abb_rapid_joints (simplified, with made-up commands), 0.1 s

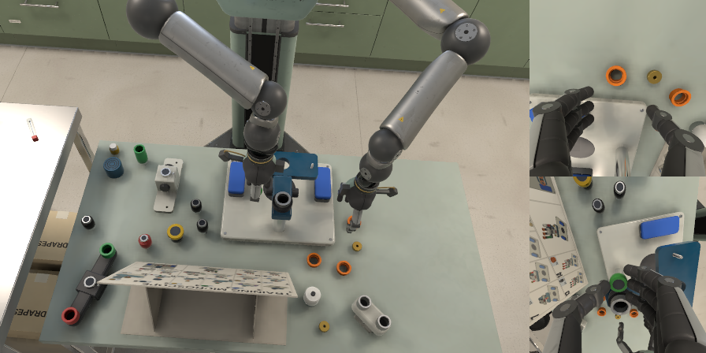R joints 101 1 -114 75 -70 18 -11, 565 12 218, -2 -1 -100, -99 10 2, 23, tips 0 -20 145, 23 17 146, 0 21 147, -23 17 146. L joints 90 41 -121 88 -57 3 -42, 543 274 86, -1 -6 -100, 100 1 -1, 77, tips 0 52 145, 23 -43 147, 0 -43 147, -23 -43 147. Torso joints 783. Base. Camera 1149 10 1182, -54 2 -84, -4 100 5
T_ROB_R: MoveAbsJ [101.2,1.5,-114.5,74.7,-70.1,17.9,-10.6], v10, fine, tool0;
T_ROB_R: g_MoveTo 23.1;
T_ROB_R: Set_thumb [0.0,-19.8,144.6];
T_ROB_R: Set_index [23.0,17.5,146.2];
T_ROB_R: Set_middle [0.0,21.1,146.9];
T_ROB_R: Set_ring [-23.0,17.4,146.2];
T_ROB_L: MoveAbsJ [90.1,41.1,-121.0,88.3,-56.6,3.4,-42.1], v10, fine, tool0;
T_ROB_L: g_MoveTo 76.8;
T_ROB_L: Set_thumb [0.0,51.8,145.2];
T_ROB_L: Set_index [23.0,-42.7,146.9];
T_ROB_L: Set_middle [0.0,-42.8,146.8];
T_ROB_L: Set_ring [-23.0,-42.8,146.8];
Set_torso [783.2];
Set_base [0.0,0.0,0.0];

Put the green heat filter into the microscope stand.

T_ROB_R: MoveAbsJ [101.9,-6.1,-114.7,67.1,-70.7,21.3,-14.2], v400, fine, tool0;
T_ROB_R: g_MoveTo 8.6;
T_ROB_R: Set_thumb [0.0,-16.3,143.7];
T_ROB_R: Set_index [23.0,17.4,146.3];
T_ROB_R: Set_middle [0.0,16.0,145.7];
T_ROB_R: Set_ring [-23.0,17.3,146.3];
T_ROB_L: MoveAbsJ [89.0,35.7,-122.0,75.4,-57.2,7.7,-47.7], v600, fine, tool0;
T_ROB_L: g_MoveTo 58.2;
T_ROB_L: Set_thumb [0.0,42.8,145.2];
T_ROB_L: Set_index [23.0,-30.7,146.9];
T_ROB_L: Set_middle [0.0,-30.8,146.8];
T_ROB_L: Set_ring [-23.0,-30.8,146.8];
Set_base [0.1,0.0,0.0];
